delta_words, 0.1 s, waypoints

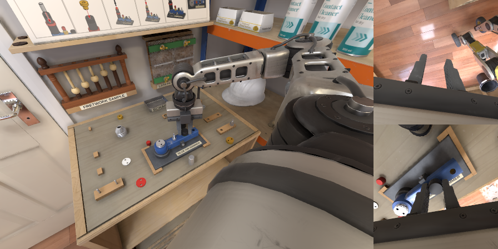R -8 391 371, 0 100 0, 99 0 13, 26. L -407 236 -138, 0 100 0, 100 0 6, 35. Base. Head -49 44. Camera 475, 0 69 72, 100 0 0

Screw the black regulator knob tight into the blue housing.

R up 1 away 1 cw 39 close 11 L right 0 ccw 1 B500500500 E501500
